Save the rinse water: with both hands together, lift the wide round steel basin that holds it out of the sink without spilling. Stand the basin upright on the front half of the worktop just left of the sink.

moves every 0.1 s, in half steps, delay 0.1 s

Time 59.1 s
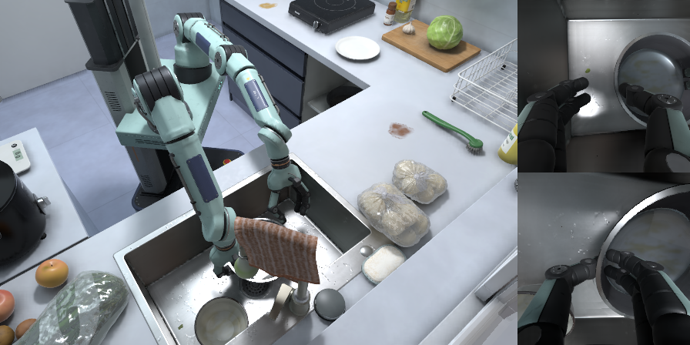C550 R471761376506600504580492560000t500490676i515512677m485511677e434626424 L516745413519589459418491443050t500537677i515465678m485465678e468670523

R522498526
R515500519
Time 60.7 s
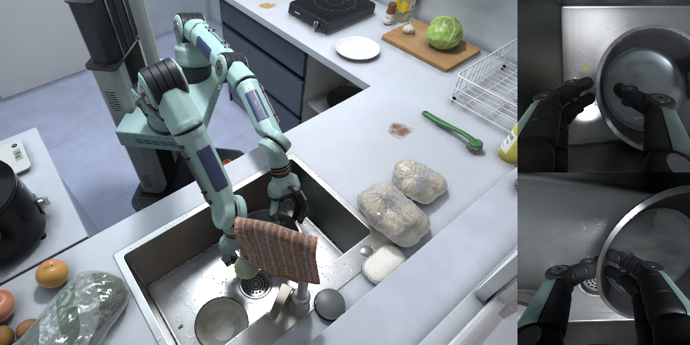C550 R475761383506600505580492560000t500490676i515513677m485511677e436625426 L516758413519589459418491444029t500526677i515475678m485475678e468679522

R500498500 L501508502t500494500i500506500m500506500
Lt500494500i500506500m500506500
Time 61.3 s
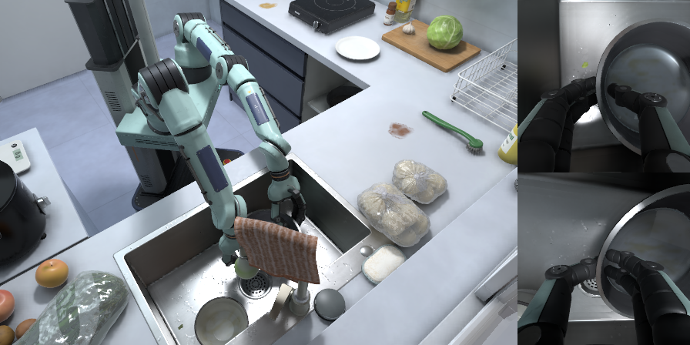C550 R475761383506600505580492560000t500490676i515512677m485511677e436625426 L516760413519589458418491443008t500516677i515485678m485485678e468680522

Lt500494500i500503500m500506500
Lt500499499i500502499m500501499
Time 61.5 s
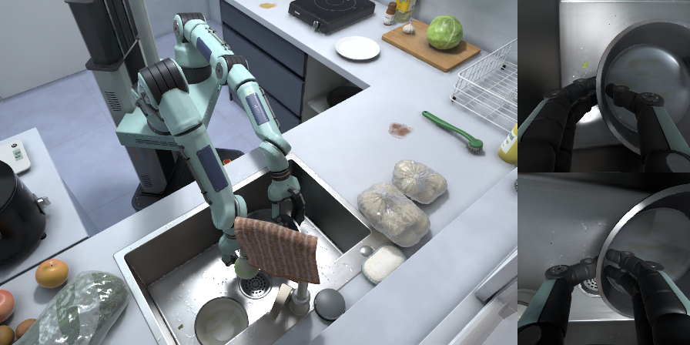C550 R475761383506600505580492560000t500490676i515512677m485511677e436625426 L516760413519589458418491443002t500512677i515487679m485489679e468680522

Lt500490495i500510496m500507497
Lt500480489i500518491m500514492
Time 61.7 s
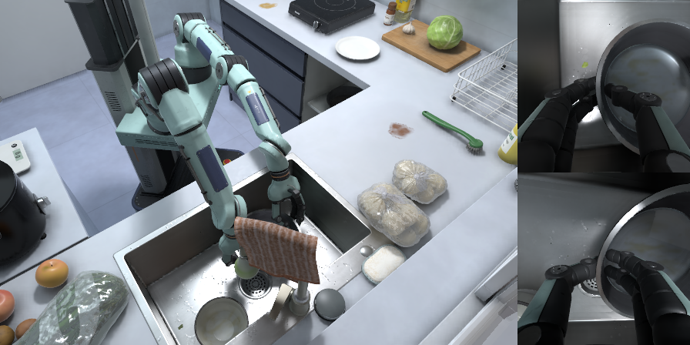C550 R475761383506600505580492560000t500490676i515512677m485511677e436625426 L516760413519589458418491443000t500512677i515487679m485490678e468680522

Lt500473485i500523489m500520490
R500496500 L500496500i500522489
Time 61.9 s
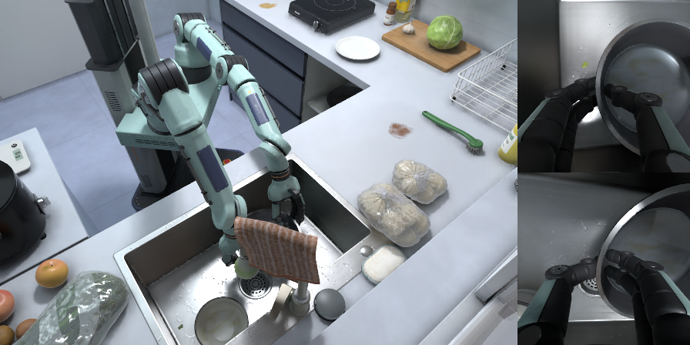C550 R475761383506600505580492560000t500490676i515512677m485511677e436625426 L516760413519589459418491443000t500510676i515489678m485492677e468680522

R500488500 L500488500
R500478500 L500478500
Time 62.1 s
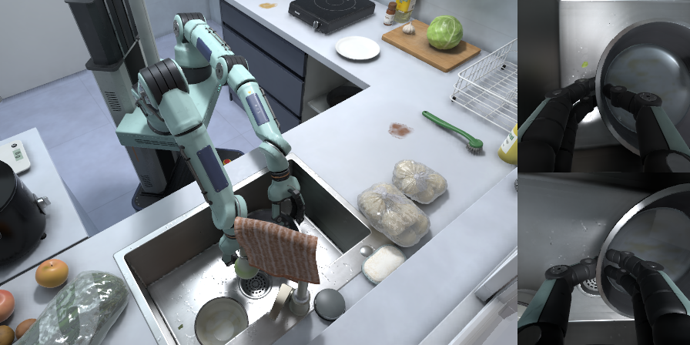C550 R475761383506600505579492560000t500490676i515512677m485511677e436624426 L516760413519589459418491443000t500509675i515489678m485492677e468680522

R498466501 L500464500t500476486
R498458501 L499456503
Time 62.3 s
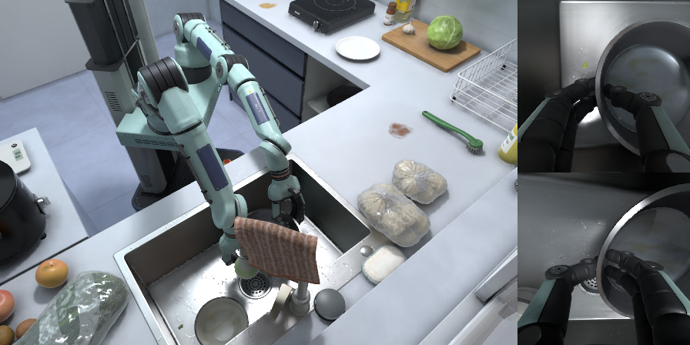C550 R475759383506600505579492560000t500490676i515512677m485511677e435622428 L516757413519589458418491443000t500509675i515489678m485492677e468678522

R500464500 L499462503
R500474500 L500472500
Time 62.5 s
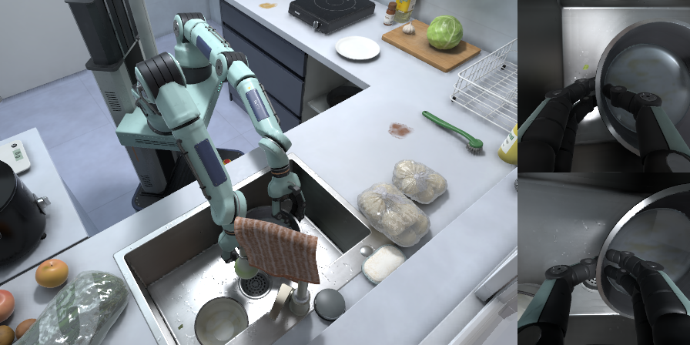C550 R475754383507600505580492560000t500490676i515512677m485511677e433620429 L516753413519589458418491443000t500509675i515490678m485492677e468674522

L500488500
hold
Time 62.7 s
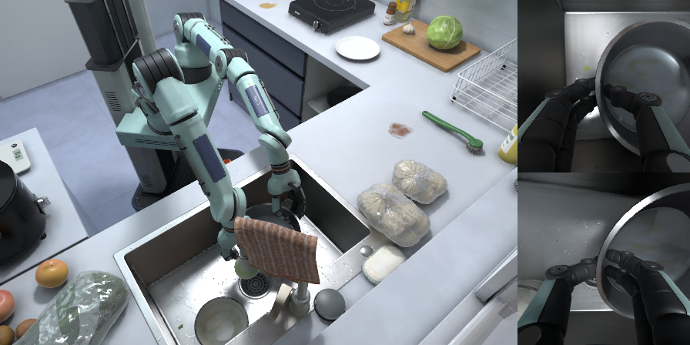C550 R475753383506600505579492560000t500490676i515512677m485511677e433620430 L516751413519589458418491443000t500509675i515490678m485492677e468674522

hold
hold
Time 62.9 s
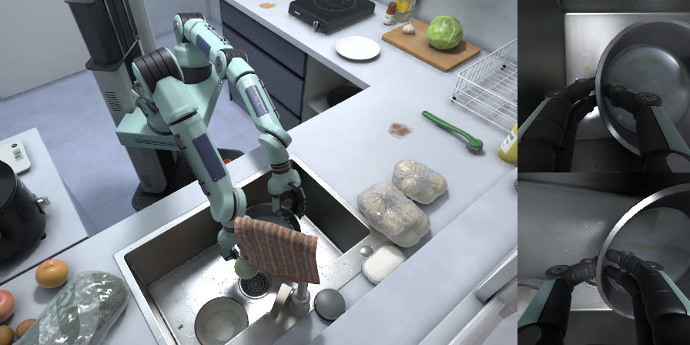C550 R475752383506600505579492560000t500490676i515512677m485511677e433620429 L516751413519589459418491443000t500509675i515490678m485492677e468674522

R498496501
R498492501498500504500t500525486i500477489 L498492501
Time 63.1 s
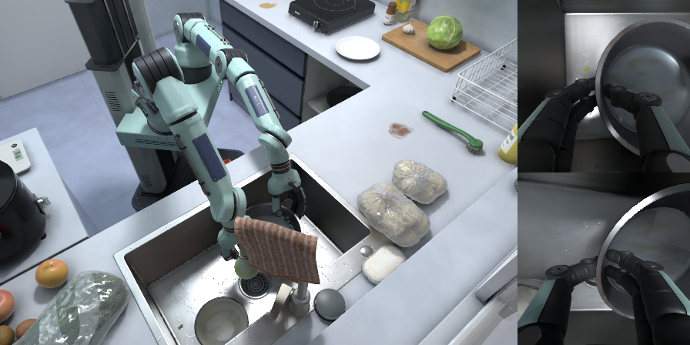C550 R475753383506600505579492560000t500490676i515512677m485511677e433620429 L516751413519589459418491443000t500509675i515490678m485492677e468674522

R497486499 L498486501
R499474498 L499472498
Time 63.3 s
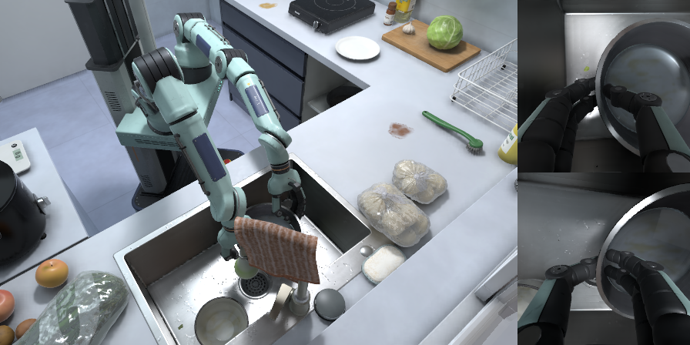C550 R475752383505600504579493560000t500490676i515512677m485511677e433619430 L516750413519589459418491443000t500509675i515490678m485492677e468673522

R498462497 L499460498
R501448497 L502446499
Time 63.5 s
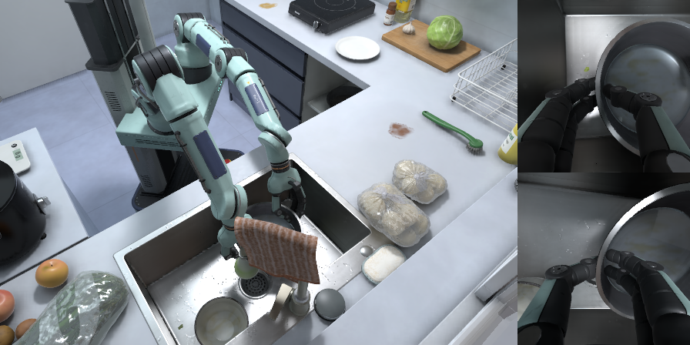C550 R475749382505600504580493560000t500490676i515512677m485511677e432617431 L516748412519589458418491443000t500509675i515490678m485492677e468672522

R504434500 L506434501
R512422507 L513422506
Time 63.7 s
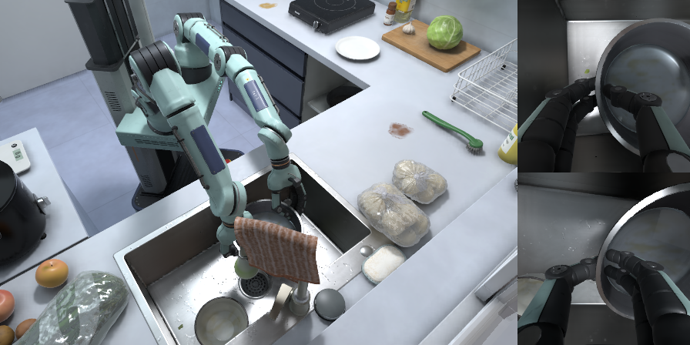C550 R475743382506600504580493560000t500490676i515512677m485511677e430614434 L516742412519589458418491443000t500509675i515490678m485492677e467670522

R521412515 L523410514
R532408524 L534408526
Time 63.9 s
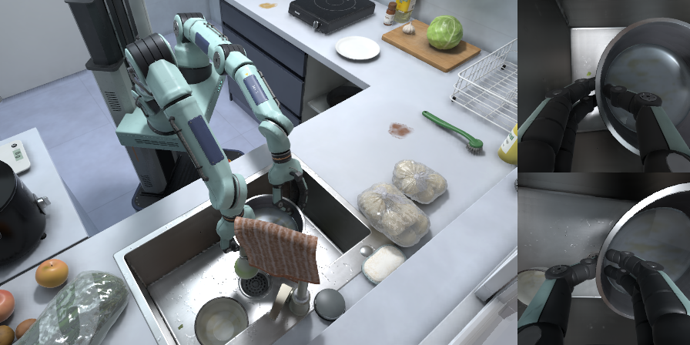C550 R476735383506600504580493560000t500490676i515512677m485511677e429611437 L518733413519589458418491443000t500509675i515490678m485492677e468668523

R540410532 L542410535
R544414538 L545412540
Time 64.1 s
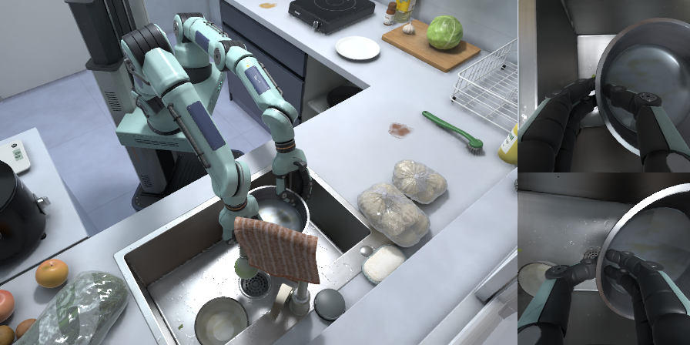C550 R480725386506600504580493560000t500490676i515512677m485511677e427607441 L521724416519589458418491443000t500509675i515490678m485492677e470663525

R542416542 L543414544
R535414544 L537412545
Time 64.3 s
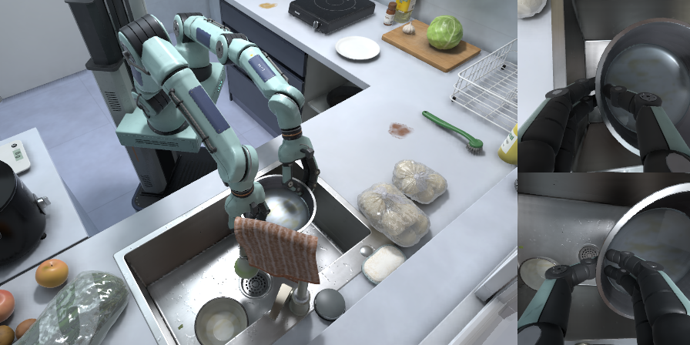C550 R485716390505600504580493560000t500490676i515512677m485511677e426604444 L526715420519589458418491443000t500509675i515490678m485492677e472657528

R528410544 L528408546
R520408542500498500500 L519404545500498500500
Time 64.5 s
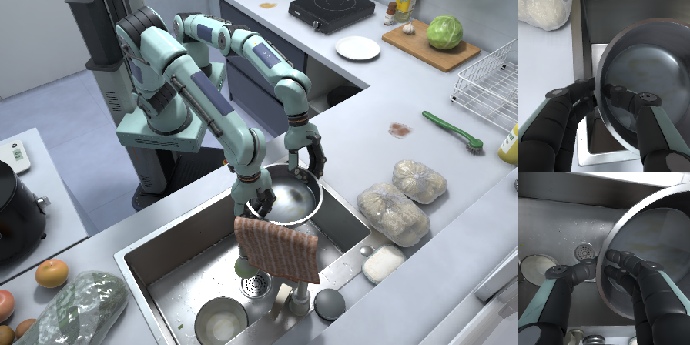C550 R489707394505600504580493560000t500490676i515512677m485511677e424601448 L530706424519589458418490443000t500509675i515490678m485492677e474651532

R514406543 L513404546
R515412550501498502500 L515410552502498499500e509436544
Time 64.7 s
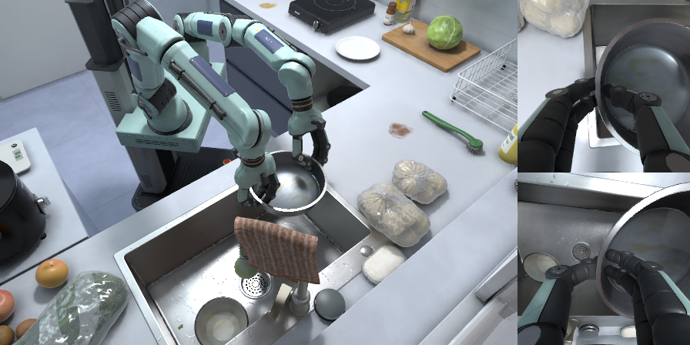C550 R491697399506600504579493561000t500490676i515512677m485511677e421599451 L532696429519589458419490443000t500509675i515490678m485492677e474644535

R525420557 L524420563502498499500
R541436567499496503500 L537436571500496500500
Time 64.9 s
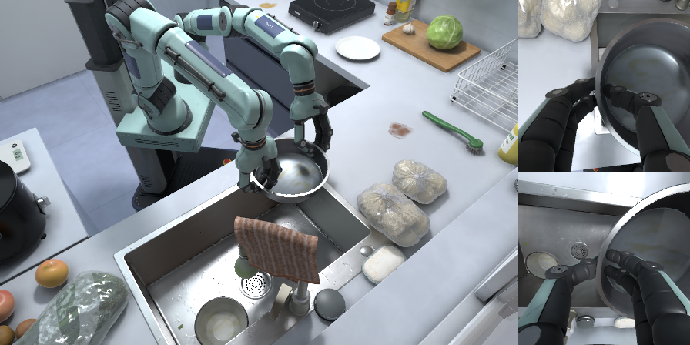C550 R492688404506600504579493561000t500490676i515512677m485511677e419597454 L533687435519589459419491442000t500509675i515490678m485492677e476637541

R553454571 L550454577
R564472573499496503500 L559470581502496499500
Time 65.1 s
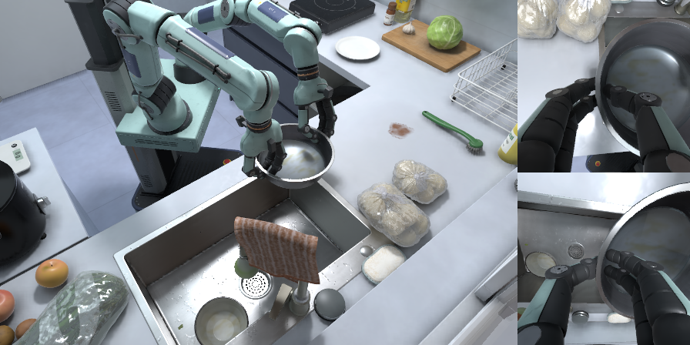C550 R497682411506600504578493562000t500490676i515512677m485511677e420596455 L538681442520589459420490441000t500509675i515490678m485492677e478631547

R571486573501496502500 L567484581
R573496572500494500500 L570494579500496500500
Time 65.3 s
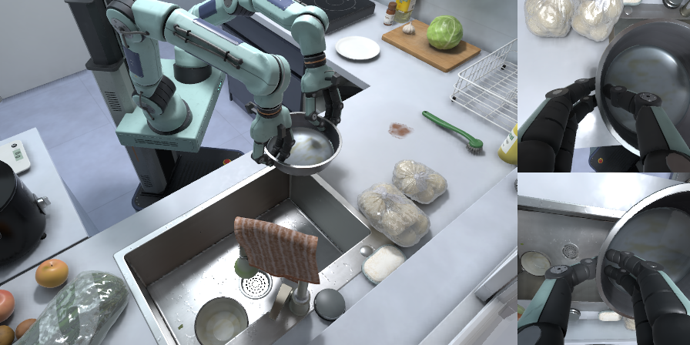C550 R504680419505600504577493563000t500490676i515512677m485511677e423596456 L544678451521589459421491440000t500509675i515490678m485492677e481628553

R573504569 L569502577500496500500
R575512568500496500500 L571510576
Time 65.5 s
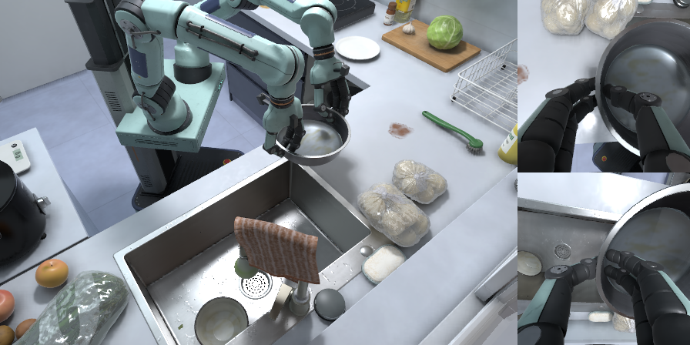C550 R512680427505600504576493564000t500490676i515512677m485511677e428597457 L552678459521589459421490439000t500509675i515490678m485492677e484626559

R576520565501496502500 L573516572502496499500
R576526563 L572524568
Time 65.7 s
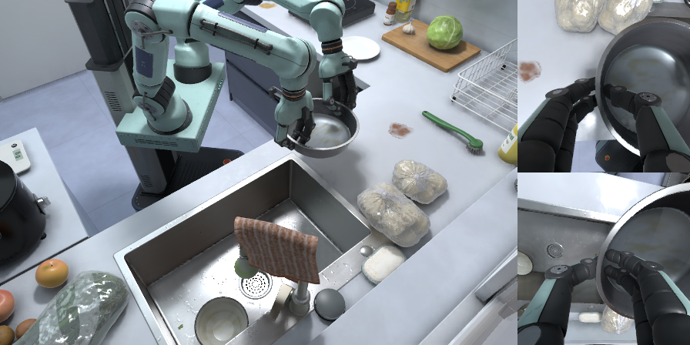C550 R520681434505600505575493565000t500490676i515512677m485511677e434599458 L559680467521589460422491438000t500509675i515490678m485492677e488627563

R572532560498496501500 L570528564
R569538555 L567534559499498498500
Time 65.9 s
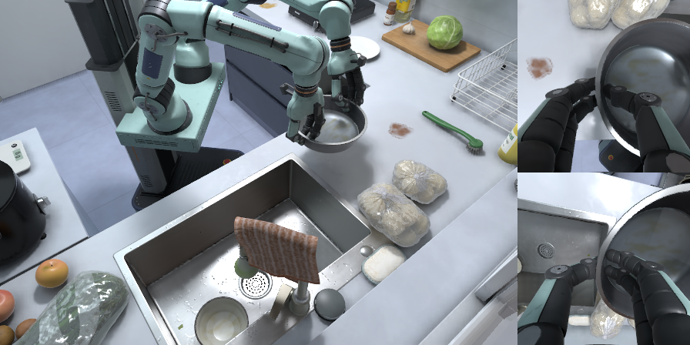C550 R528684440505600505575493566000t500490676i515512677m485511677e441601459 L567683474522589460423491437000t500509675i515490678m485492677e492628566

R563542550 L563540552
R556544542 L555542545
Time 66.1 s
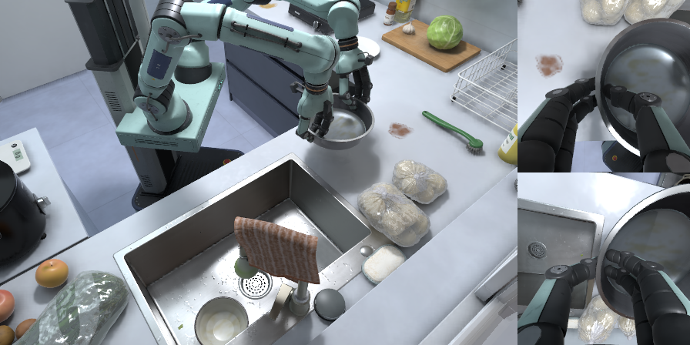C550 R535688446504600504574494567000t500490676i515513677m485511677e448604460 L574687480522589460423490437000t500509675i515490678m485492677e495631569

R549546535 L546542537
R539548527 L538542530
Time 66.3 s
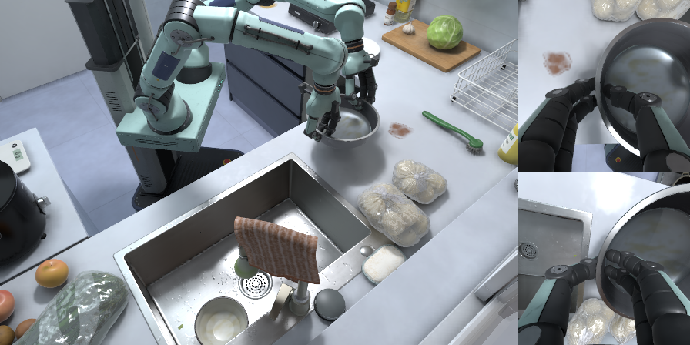C550 R541693451504600504574494567000t500490676i515512677m485511677e453607461 L580692484522589460423490437000t500509675i515490678m485492677e498634571

R531546523 L531542523
R523542516 L524540518502498499500
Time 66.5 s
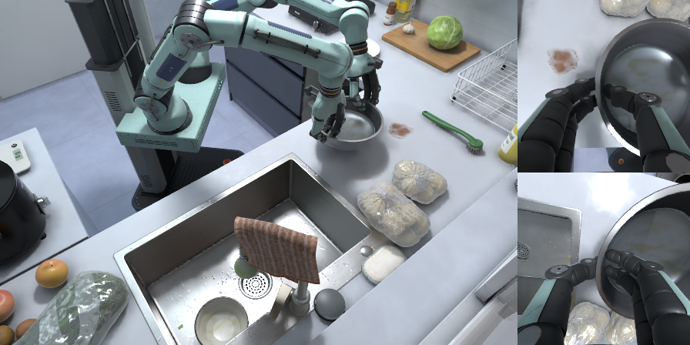C550 R545698453504600505574494567000t500490676i515512677m485511677e457609462 L584697487522589460423490437000t500509675i515490678m485492677e500637572

R517540511 L518536512
R512534507 L511532510
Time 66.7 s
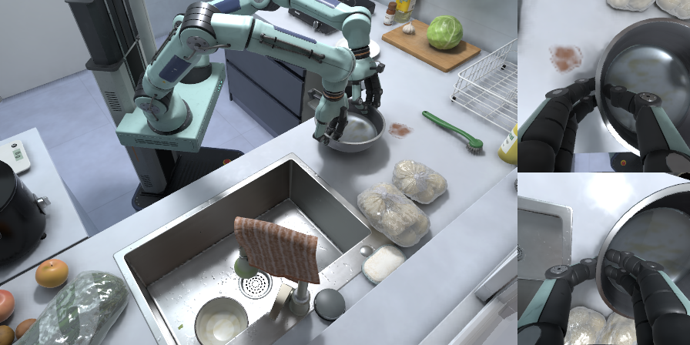C550 R547703455505600504574494567000t500490676i515512677m485511677e459611462 L586701489522589461424491436000t500509675i515490678m485492677e502638572

R506528506t500524486i500476488m500483492 L506528506
R502522503 L502518503
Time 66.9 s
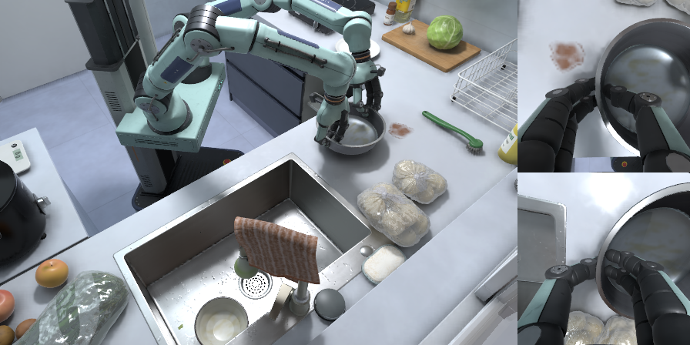C550 R549706456505600504574493567000t500490676i515512677m485511677e461612462 L587705489522589461424491436000t500509675i515490678m485492677e503640573

R500514500 L498512501
R499508498500498500500 L500504500
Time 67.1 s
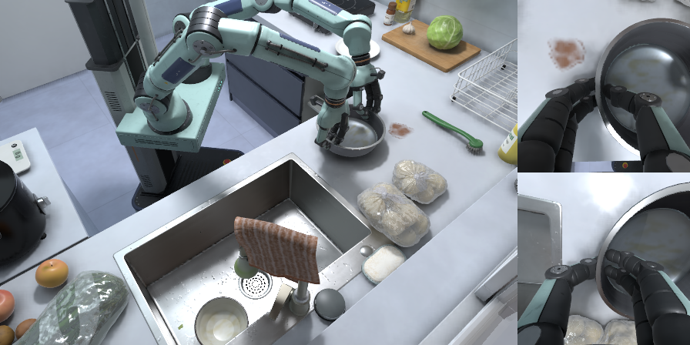C550 R549709456505600505574493567000t500490676i515512677m485511677e461613462 L587707490522589461424491436000t500509675i515490678m485492677e503640573

hold
hold
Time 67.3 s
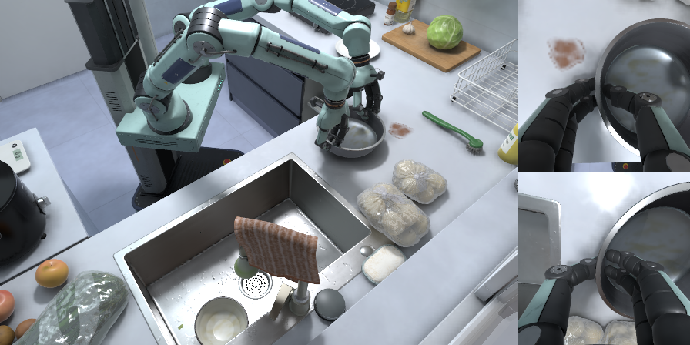C550 R549709456505600505574493567000t500490676i515512677m485511677e461613461 L587707489523589460424491436000t500509675i515490678m485492677e503640573

R498504501500500500500t500519491i500482492m500487495 L500506500t500482491i500517492m500515493
Rt500507497i500494497m500496498 Lt500494497i500506498m500505498
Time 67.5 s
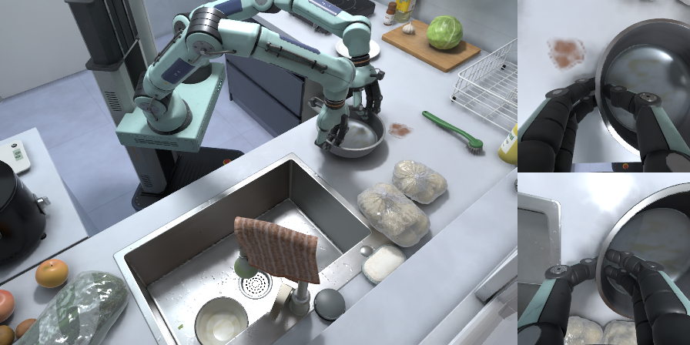C550 R549709456506600505574492567000t500490676i515512677m485511677e461612461 L587707489523589461424491436000t500509675i515490678m485492677e503640573

Rt500499500i500501500m500501500 Lt500501500i500499500m500499500
hold
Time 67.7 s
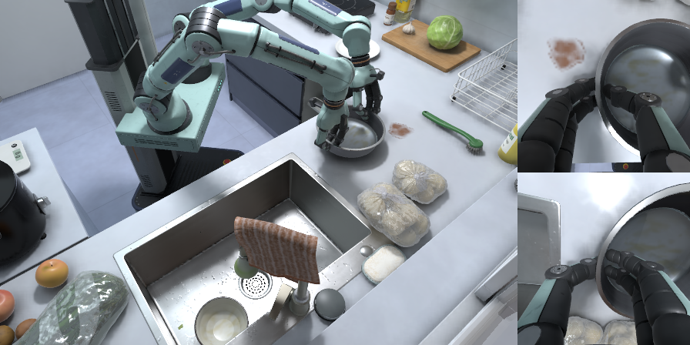C550 R549709456506600505574492567001t500489676i515513677m485512677e461612461 L587707489523589461424491436000t500510676i515489678m485492677e503640573

Rt500499500 Li500499500m500499500
Ri500501500m500501500 Lt500500499i500499500m500499500
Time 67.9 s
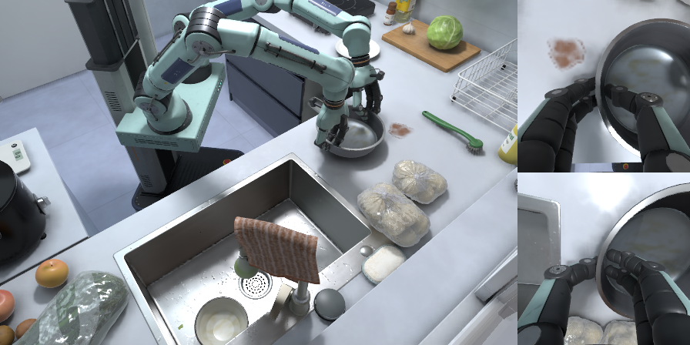C550 R549709456506600505574492567003t500488676i515514677m485513677e461613461 L587708489523589461424491436000t500511676i515488678m485491677e503640573

Rt500497500i500502500m500503500 Lt500502500i500497500m500497500
Rt500491499i500507500m500508500 Lt500508500i500494500m500492500
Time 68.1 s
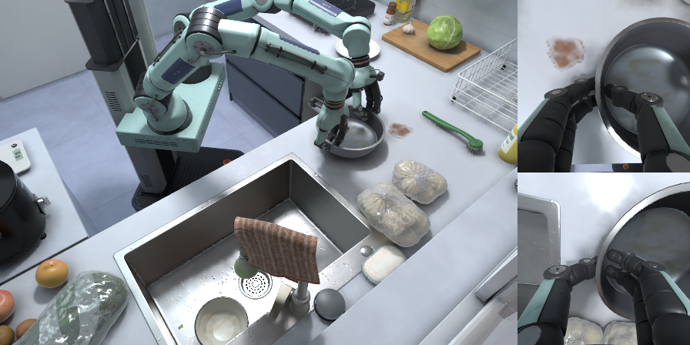C550 R549709456506600505574492567004t500487676i515515678m485514677e461613461 L587708489523589461424491436000t500512676i515488678m485490677e503640573

Rt500487500i500512500m500512500 Lt500513501i500490500m500489501
Rt500487500i500513500m500513501 Lt500514501i500488500m500487501
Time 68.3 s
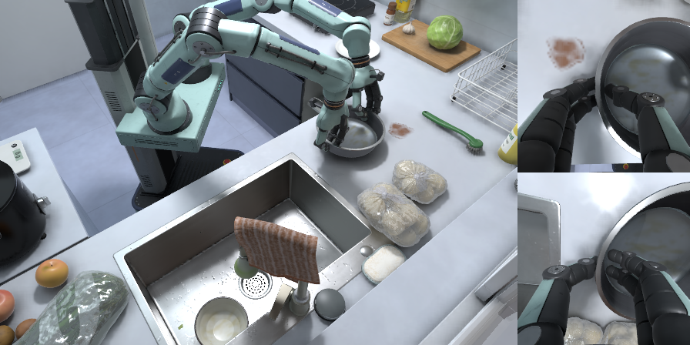C550 R549710456505600505574493567013t500483676i515518677m485518677e461613461 L587708490523589461424491436008t500516676i515485678m485486677e503640573

Rt500488501i500512501m500513501 Lt500513501i500488500m500487501
Rt500489501i500511501m500512501 L500498500t500511500i500488500m500487500
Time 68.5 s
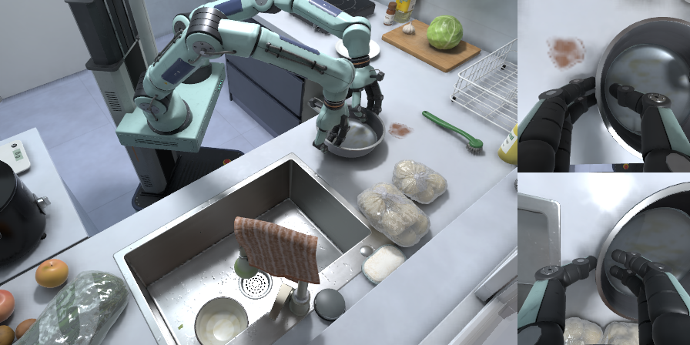C550 R549709456505600505574493567029t500474676i515527678m485526677e461613461 L587708490523589461424491436025t500525677i515477678m485478678e503640573

Rt500488500i500511500m500512500 Lt500511500i500488500m500488500
Ri500508500m500508500 Lt500509500i500490500m500489500
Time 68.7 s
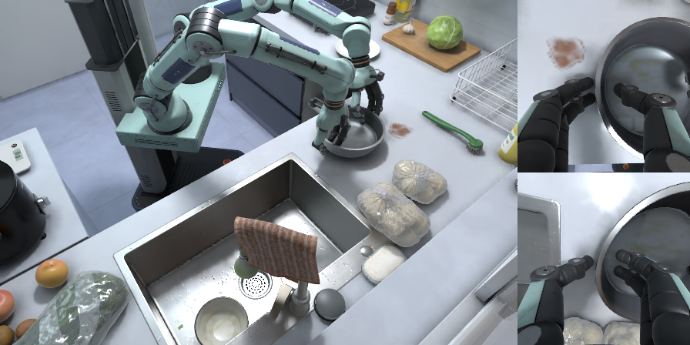C550 R549709456505600505574493567042t500468677i515533678m485533678e461613461 L587708490523589461424491436039t500532677i515470678m485471678e503640573

Ri500504500m500504500 Lt500506500m500493500
hold
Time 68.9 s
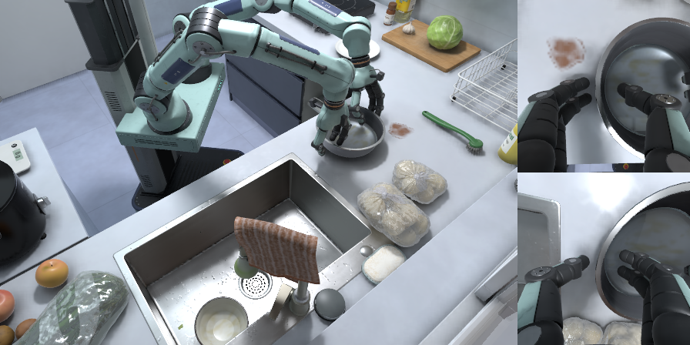C550 R549709456505600505574493567054t500462676i515538678m485538678e461613461 L587708490523589461424491436051t500537677i515464678m485464678e503640573

hold
hold
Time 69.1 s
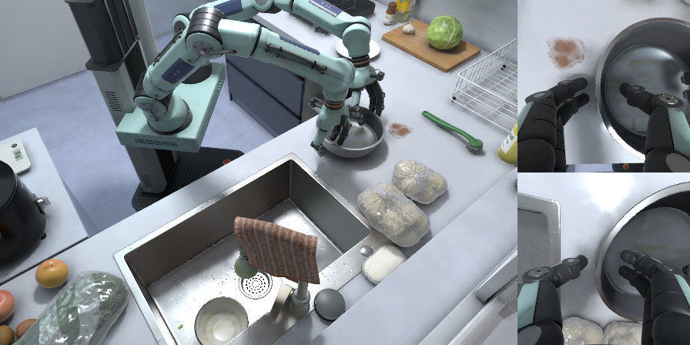C550 R549709456505600505574493567055t500461676i515538678m485538678e461613461 L587708490523589461424491436054t500539677i515462678m485462678e503640573

R500498500 L498498501
R500492500 L498492501
R498480501 L498482501
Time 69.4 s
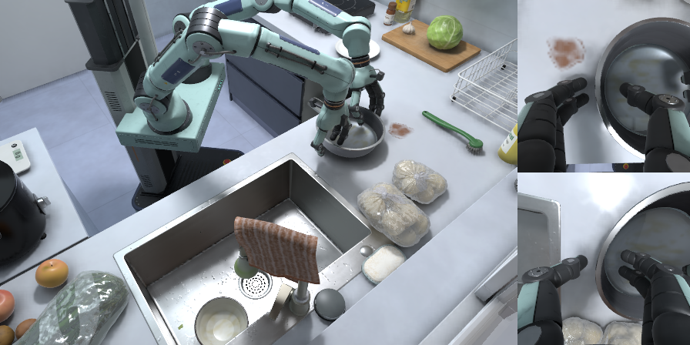C550 R549709456505600505574493567055t500461676i515538678m485538678e461612461 L587707490523589461424491436055t500539677i515462678m485462678e503639573

R494464502 L499466503
R488448500 L497452507
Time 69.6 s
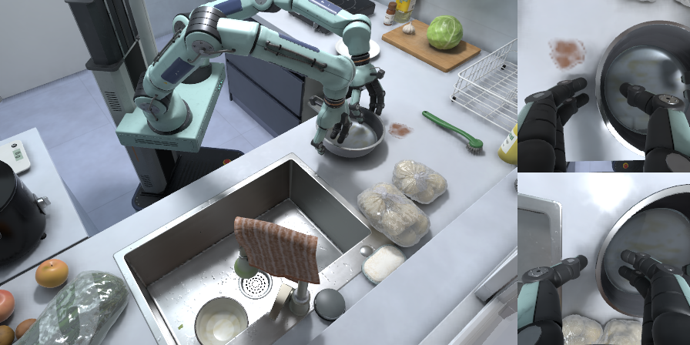C550 R548705456506600505574493567055t500461676i515538678m485538678e460611462 L587704490523589461424491436055t500539677i515462678m485462678e502639573

R477432501 L492434513
R465422501 L487424520
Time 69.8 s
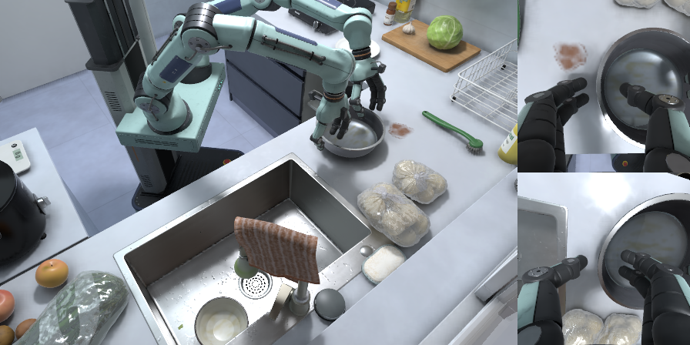C550 R546699456506600505574492567055t500461676i515538678m485538678e456609462 L587698491523589461424491436055t500539677i515462678m485462678e501636574

R451420501 L484418530
R442424502 L481422536
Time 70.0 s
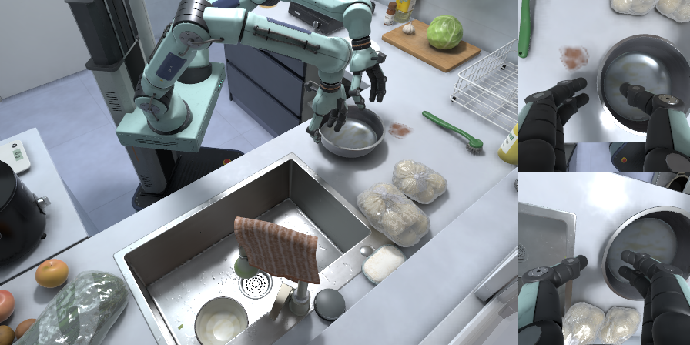C550 R541690456506600505574492567055t500461676i515538678m485538678e450605463 L585689494523589461424491436055t500539677i515462678m485462678e499631576

R442434502 L479430537e485458539
R444444503 L481440536e486462538
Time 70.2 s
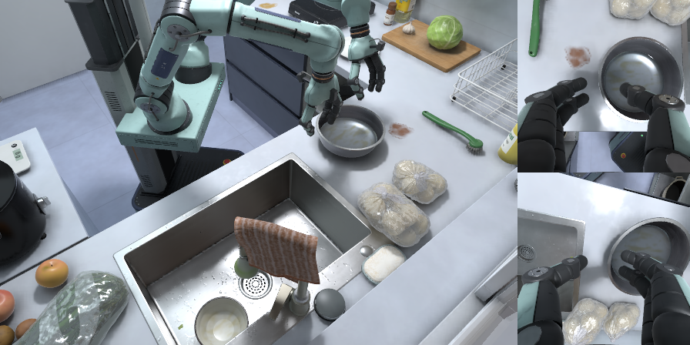C550 R535683456506600505574492567055t500461676i515538678m485538678e443601463 L583681498523589461424491436055t500539677i515462678m485462678e497626580

R453458502 L483456533e486468530
R462470501 L486466526e486474523
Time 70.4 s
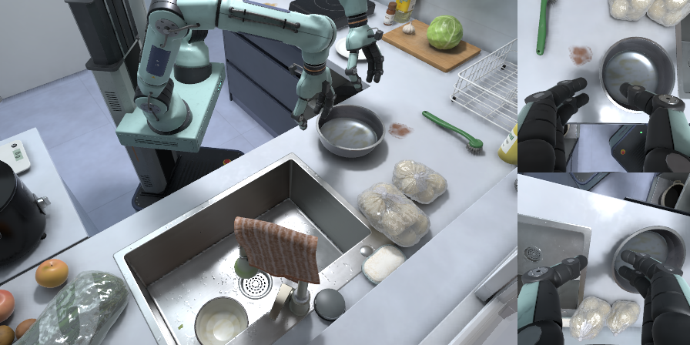C550 R530678457506600505574492567055t500461676i515538678m485538678e438598463 L581676502523589461424491436055t500539677i515462678m485462678e495622584

R474480500 L489478517e491484515
R486486500 L493486512e495490508
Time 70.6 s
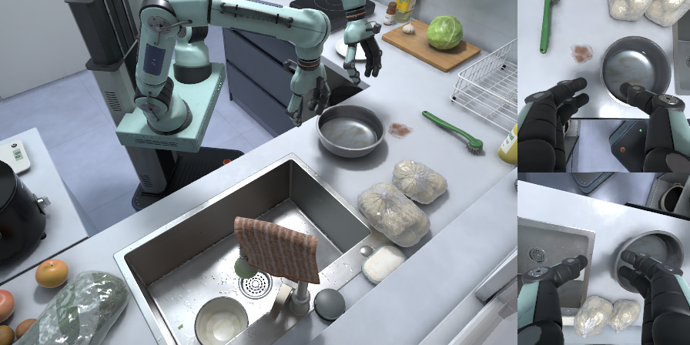C550 R527675457506600505574492567055t500461676i515538678m485538678e435597463 L580674503523589461424491436055t500539677i515462678m485462678e494620586

R494494502 Le498496504
hold
